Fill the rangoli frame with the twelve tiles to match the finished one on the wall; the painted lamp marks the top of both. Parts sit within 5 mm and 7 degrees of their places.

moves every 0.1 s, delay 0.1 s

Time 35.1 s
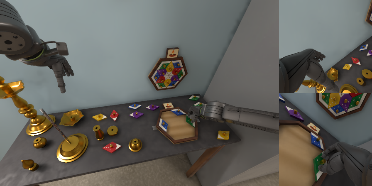C539 R572628350500600500503500600022t513522605i520557606m506557606r492534554l482534548e619555274 L438550331500600500522500402081t513510603i518411604m503410605r489410602l476412586e389508251

R510471511500496500500l500500501 L498500498
R519464522500493500500
R533470538500488500500l500499501
R544481551500484500500
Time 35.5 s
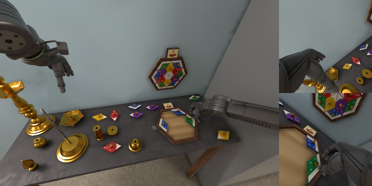C539 R575621353500600500500500600022t513522605i520557606m506557605r492534555l482534549e620555271 L438550331500600499523499403081t513510603i518411604m503410605r489410602l476412586e389508252

R551492559500481500500e487492532
R552498561501481500500e480491543 Le505497507
R545502553502484500500e477495545
R535506541503488499500e477499541
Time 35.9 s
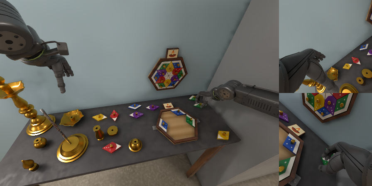C539 R590617370500600498481502598022t513522605i520557606m506557605r492534555l482533550e617553278 L438551331500600499523499403081t513510603i518411604m503410605r489410602l476412586e389508252

R522507525503492499500
R511506512
R504504504
hold
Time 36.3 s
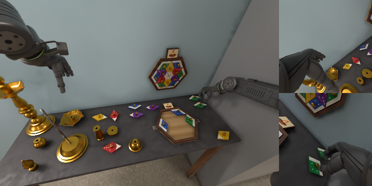C539 R600619381500600500470500595022t513522605i520557606m506557605r492534555l482533550e612552287 L438551331500600499523499403081t513510603i518411604m503410605r489410602l476412586e389508251

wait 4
R499499497
hold
R498499496
hold
